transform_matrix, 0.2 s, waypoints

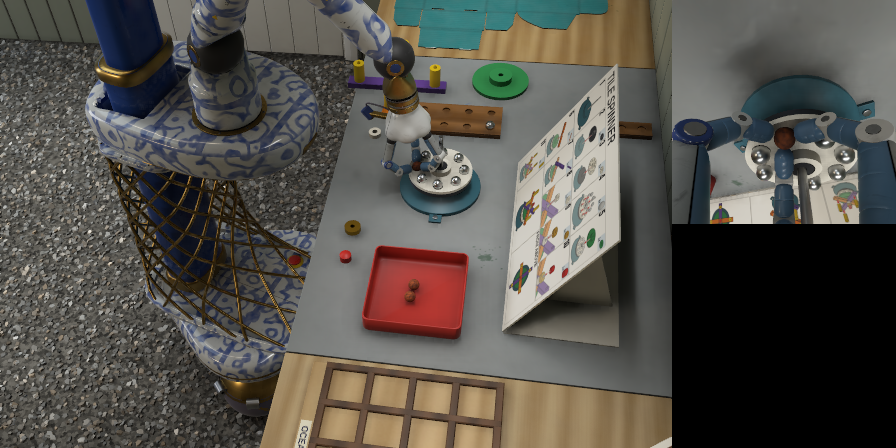R 485 13 50, 18 -2 -98, 59 81 9, 22, tips 0 -19 132, 16 9 132, -16 9 132. Base. Camera 983 -1106 1228, -36 58 -73, 89 46 -7
matrix: -0.790 0.585 0.183 0.485 0.591 0.806 -0.024 0.013 -0.161 0.089 -0.983 0.050; gripper: 0.022; thumb: 0.000 -0.019 0.132; index: 0.016 0.009 0.132; middle: -0.016 0.009 0.132
base: 0.000 0.000 0.000

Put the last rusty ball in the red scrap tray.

matrix: -0.790 0.586 0.183 0.485 0.592 0.806 -0.023 0.013 -0.161 0.090 -0.983 0.049; gripper: 0.015; thumb: 0.000 -0.015 0.133; index: 0.013 0.007 0.133; middle: -0.013 0.007 0.133
